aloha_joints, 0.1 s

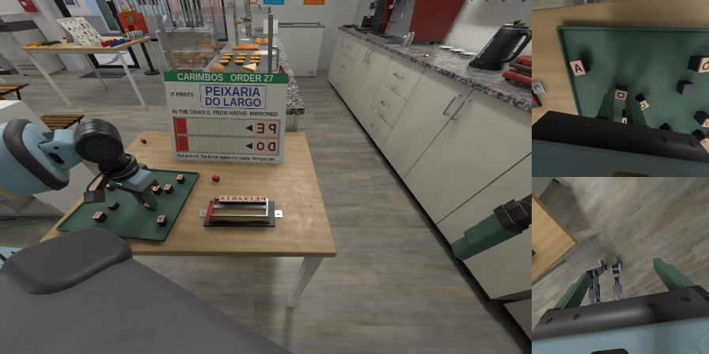R joints 138 52 -80 123 -68 104 -106, 400 -220 215, 0 0 -100, 0 -100 0, 110. L joints -40 83 67 126 85 -87 -145, 352 461 29, 1 0 -100, -10 99 0, 20. Torso joints 337. Base. Camera 211 33 439, 64 29 -71, 41 -91 0
[-0.699, 1.455, 1.170, 2.191, 1.490, -1.516, -2.527, 0.18, 2.416, 0.907, -1.389, 2.139, -1.190, 1.813, -1.847, 1.00, 0.337, 0.000, 0.000, 0.000]

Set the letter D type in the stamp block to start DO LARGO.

[-0.698, 1.456, 1.171, 2.190, 1.490, -1.516, -2.528, 0.12, 2.416, 0.907, -1.390, 2.139, -1.190, 1.813, -1.847, 1.00, 0.337, 0.000, 0.000, 0.000]
